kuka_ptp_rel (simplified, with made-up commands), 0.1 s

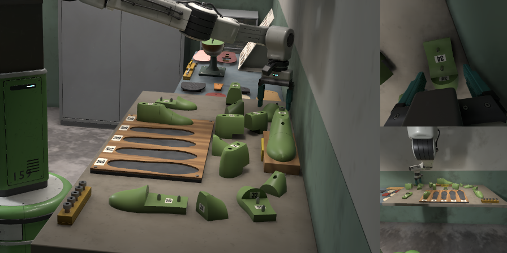R joints -52 73 -90 51 77 -80 -16, 538 641 36, 0 0 -100, 87 50 0, 84. Torso joints 472. Base. Camera 1841 -812 566, -73 61 -31, 63 78 5

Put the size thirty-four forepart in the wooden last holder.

PTP_REL {A1 -0.20, A2 -0.26, A3 0.01, A4 -0.45, A5 -0.13, A6 0.27, A7 -0.20}
GRIP(55.6)
